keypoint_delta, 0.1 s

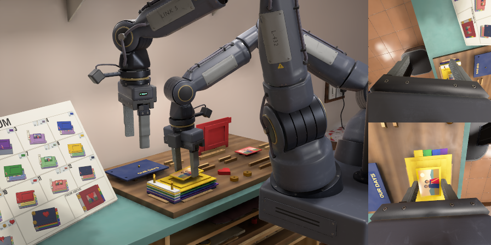R -1 445 1277, 6 100 6, 70 0 -71, 54. L -111 289 1059, -1 100 0, -40 -1 92, 96. Base. Camera 519, 0 24 97, 100 2 0

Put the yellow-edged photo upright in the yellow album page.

R498504500509500493494500507 L500500500 B500500500
